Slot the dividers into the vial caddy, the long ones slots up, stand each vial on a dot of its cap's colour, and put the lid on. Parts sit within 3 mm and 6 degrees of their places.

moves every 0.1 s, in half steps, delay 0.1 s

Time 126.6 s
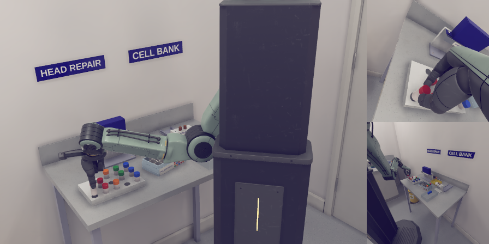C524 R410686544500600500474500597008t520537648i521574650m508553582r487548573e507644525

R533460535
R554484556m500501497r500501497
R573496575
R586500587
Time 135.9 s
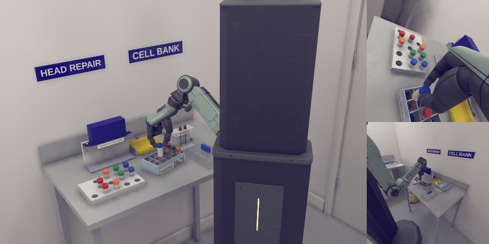C524 R470677595499600500400499491008t520537648i521574650m509554576r486551568e549658543

R521502524
R508502509
hold
hold
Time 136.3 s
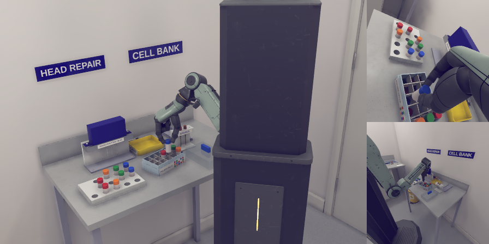C524 R476677601500600500400500491008t520537648i521574650m509554576r486551568e549658545

hold
R498508501500498503500
R498518501498498504500
R500532500
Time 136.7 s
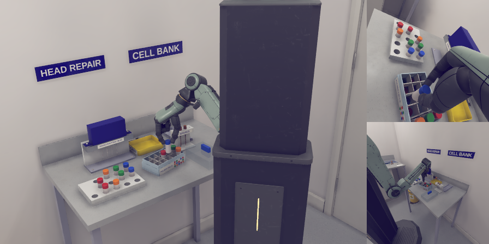C524 R476679601499600499400499491008t520537648i521574650m509554576r486551568e549658545

R500540500
R500544500
R500542500
R500534500501502502500
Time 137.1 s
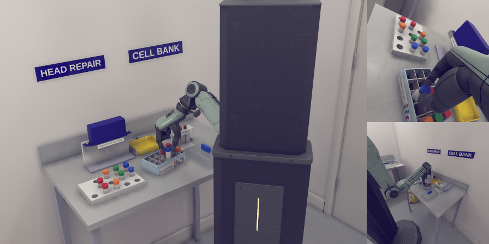C524 R476687601498600499400498490008t520537648i521574650m509554576r486551568e551658542

R500524500
R503516500
R500510500
R500504500
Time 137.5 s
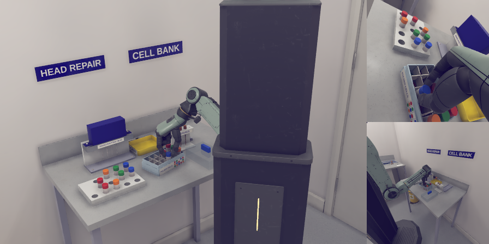C524 R476693601498600499400498491008t520537648i521574650m509554576r486551568e552658540

hold
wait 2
Rt501504499i501496499
R500500500500502500500t500501500i500499500
Rt500499500i500501500
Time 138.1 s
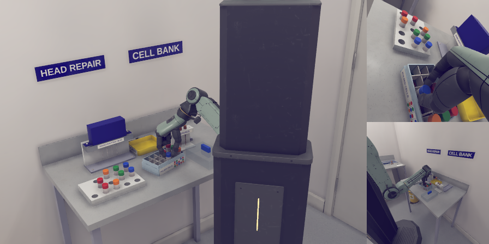C524 R476693601498600499400498492008t520537648i521575650m509554576r486551568e553658540

hold
R500502500t500499500i500501500
Rt500499500i500501500
Rt500495500i499505500m500500501r500500501
Rt500491500i498509500m500501504r500498506
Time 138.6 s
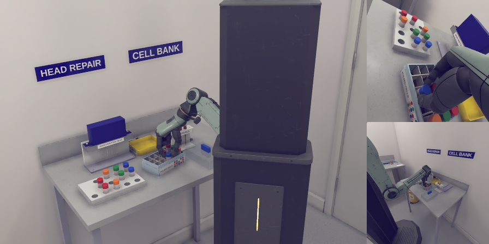C524 R476693601498600499400498492011t519535649i521576650m509554576r486551568e553658540

Rt500489500i498511500m500500507r500499506
Rt500493500i499508500r500499507
Rm499498508r500499506
Rt500499500m499498505r500499505
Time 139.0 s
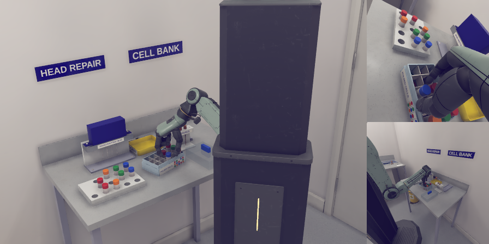C524 R476693601498600499400498492027t519525649i519587650m509554582r486550574e553658540

R500494500m500499505
R500484500m500500503
R499474498r500500501
R499468498
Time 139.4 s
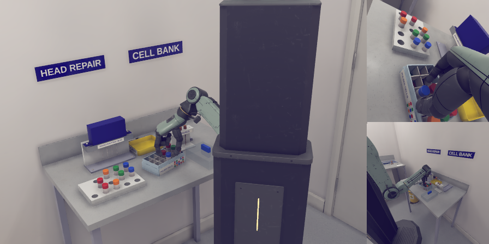C524 R476691601498600499400498492028t519524649i519589650m508552588r487549579e553658540

R489472491500502500500
R473486475499506498500
R451498455499510498500
R429502437500514500500
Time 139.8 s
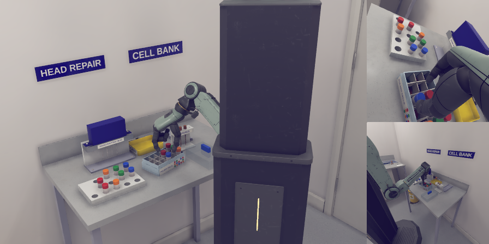C524 R473686599498600499400498494028t519524649i519589650m508552589r487549580e552658541

R417500426501518502500
R414498421500518500500
R414498419500518500500
R411500418501518502500
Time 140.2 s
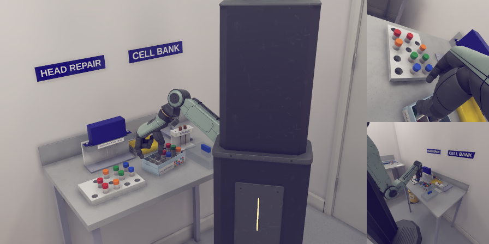C524 R456686584499600500400499507028t519524649i519589650m508552589r487549580e551658537

R411500418501518502500
R410500417498518501500
R408500418498518501500
R414500421500518500500
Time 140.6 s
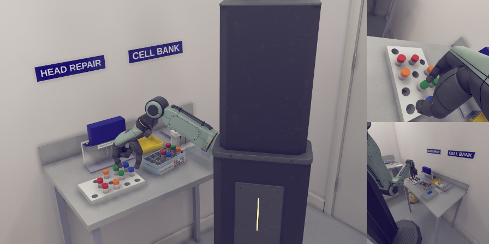C524 R437686566500600500402500521028t519524649i519589650m508552589r487549580e543658536

R427502434500516500500
R448508452500510503500
R469512471500506503500
R487516488
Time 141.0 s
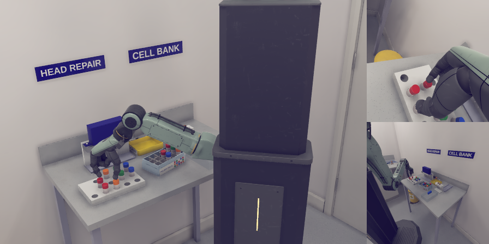C524 R421687551501600500405501532028t519524649i519589650m508552589r487549580e532655534

R497516497
hold
hold
hold
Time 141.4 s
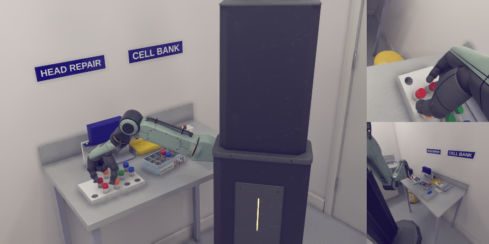C524 R419690550500600500406500533028t519524649i519589650m508552589r487549580e531655534

R501512502t500503500i500496500
R500522503t500506500i500493500
R500524500t500509500i501490500
R500518500t500511500i501489500
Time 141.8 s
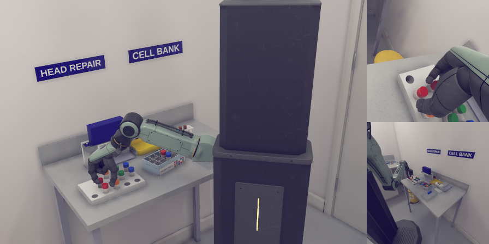C524 R419693550500600500406500533022t519528649i520584650m508552589r487549580e532655534

R500510500t500510500i501494500
R500502500t500503500i501494500
R500500500t500503500
Rt500501499i500495499
